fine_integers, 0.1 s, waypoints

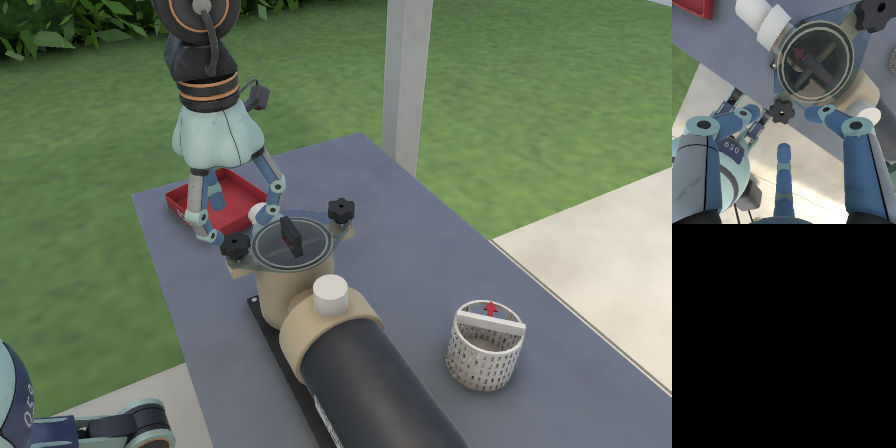R 334 -19 886, -1 0 -100, 17 -98 0, 57, tips 0 -39 147, 30 18 147, -30 17 147. Base. Camera 242 -492 1248, 34 70 -63, 89 -45 -2
33445,-1891,88572,-31256,-2748,134,5663,0,-3921,14687,3015,1752,14693,-3021,1743,14694,0,0,0

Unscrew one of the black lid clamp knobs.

33436,-1816,88439,-31091,4641,154,3762,0,-3326,14584,2331,1337,14496,-2336,1328,14496,-11,24,0
